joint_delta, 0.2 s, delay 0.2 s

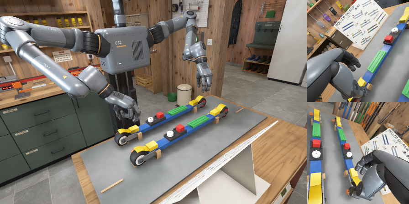R joints 98 100 -126 119 -54 25 139, 440 -218 208, -9 5 -99, 68 74 -2, 45, tips 17 16 123, 26 77 125, 6 78 125, -13 40 66. L joints 94 109 -124 143 43 -29 51, 452 251 215, 0 0 -100, -91 42 0, 54, tips 16 -12 123, 27 -82 125, 6 -82 124, -13 -40 66. Torso joints 788. Base. Camera 1001 -462 576, -74 50 -45, 59 81 -6

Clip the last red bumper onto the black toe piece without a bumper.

R511535498484463512548501t500500500i500500500m500500500r500500500 L500500500500500499501499t500500500i500500500m500500500r500500500 B500500500
